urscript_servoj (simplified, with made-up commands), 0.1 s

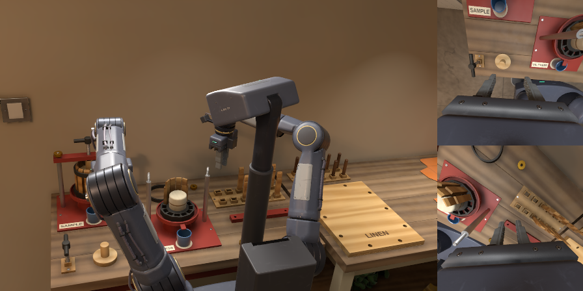R joints -6 32 29 70 -32 92 -5, 499 -104 193, 0 1 -100, 64 -77 -1, 24. L joints 6 -7 10 101 -19 88 4, 331 285 212, 0 0 -100, -1 -100 0, 62. Torso joints 429. Base. Camera -809 387 988, 83 -30 -46, -31 -95 7
right: servoj([-0.0997, 0.5661, 0.5085, 1.2264, -0.5520, 1.6073, -0.0886])
right: rq_move(199)
left: servoj([0.1029, -0.1211, 0.1763, 1.7553, -0.3255, 1.5363, 0.0785])
left: rq_move(112)
set_torso([0.429])
set_base([0.000, 0.000, 0.0000])

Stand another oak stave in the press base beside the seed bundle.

right: servoj([0.0537, 0.5478, 0.5670, 1.2495, -0.5925, 1.5920, -0.6073])
left: servoj([0.1024, -0.1213, 0.1770, 1.7551, -0.3264, 1.5370, 0.0795])
set_base([0.000, 0.000, 0.0003])
